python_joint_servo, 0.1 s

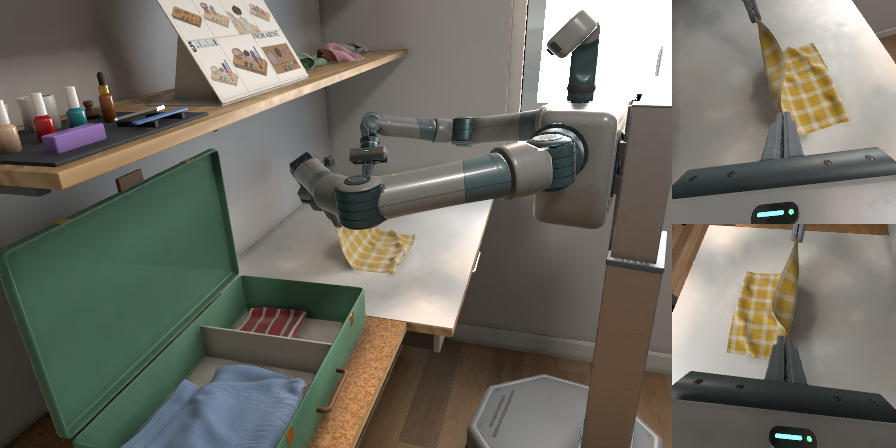R joints 76 23 -66 63 -78 89 -60, 717 -71 146, -18 54 -82, 98 17 -10, 2. L joints 83 47 -86 87 113 -67 126, 672 189 145, 1 -57 -82, -100 -3 0, 2. Torso joints 686. Base. Camera -126 1422 738, 51 -77 -38, -85 -52 -7
right.servo_j([1.324, 0.401, -1.145, 1.099, -1.354, 1.548, -1.051])
right.gripper.move(0.002)
left.servo_j([1.456, 0.815, -1.493, 1.524, 1.971, -1.169, 2.201])
left.gripper.move(0.002)
torso.move(0.686)
base.move(0.000, 0.000, 0.000)

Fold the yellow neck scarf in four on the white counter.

right.servo_j([1.323, 0.374, -1.153, 1.039, -1.364, 1.546, -1.086])
left.servo_j([1.443, 0.797, -1.494, 1.484, 1.966, -1.171, 2.176])
left.gripper.move(0.000)
